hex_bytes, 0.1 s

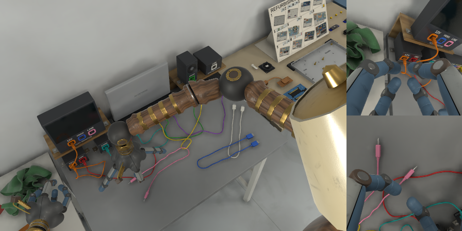R -215 1110 560, 2 100 0, -55 1 83, 21, tips 0 -20 163, 145 0 159, 0 20 162, -146 0 158. L -498 1036 459, -12 44 89, 14 -88 45, 25, tips 0 23 179, 22 0 179, 0 -22 179, -22 0 179. Base. Camera 1184, -4 80 60, 100 5 0

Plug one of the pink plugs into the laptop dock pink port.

80A8018038017F97F3E49800800800800800800800800800800800800800800800800800800DF8800800800800800800800800800800800800800800800
